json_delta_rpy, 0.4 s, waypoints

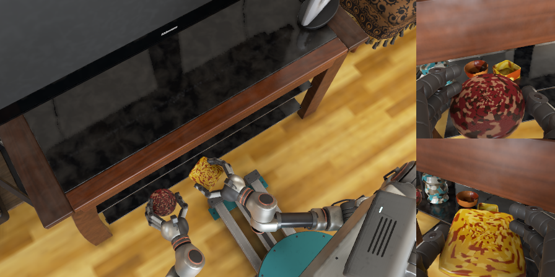R 551 14 510, 96 15 -24, 20 -96 20, 76, tips 0 -56 145, 23 38 146, 0 38 146, -23 51 146. L 588 193 508, 91 -32 -24, -37 -91 -20, 76, tips 0 56 145, 23 -38 146, 0 -38 146, -23 -51 146. Base. Camera 259 308 1891, 26 -26 -93, -71 -70 0

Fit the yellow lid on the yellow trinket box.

{"right": {"position": {"x": -0.1, "y": -0.2, "z": -94.0}, "grip": 0.49, "thumb": {"thumb_x": 0.0, "thumb_y": 7.7, "thumb_z": 0.8}, "index": {"index_x": 0.0, "index_y": -0.4, "index_z": 0.0}, "middle": {"middle_x": 0.0, "middle_y": -0.4, "middle_z": 0.0}, "ring": {"ring_x": 0.0, "ring_y": -11.0, "ring_z": 0.0}}, "left": {"position": {"x": -0.4, "y": 0.8, "z": -93.9}, "grip": 0.49, "thumb": {"thumb_x": 0.0, "thumb_y": -6.9, "thumb_z": 0.8}, "index": {"index_x": 0.0, "index_y": -1.0, "index_z": 0.0}, "middle": {"middle_x": 0.0, "middle_y": -1.0, "middle_z": 0.0}, "ring": {"ring_x": 0.0, "ring_y": 10.8, "ring_z": 0.2}}, "base": {"forward": 0.1, "left": 0.0, "turn_left": 0.0}}
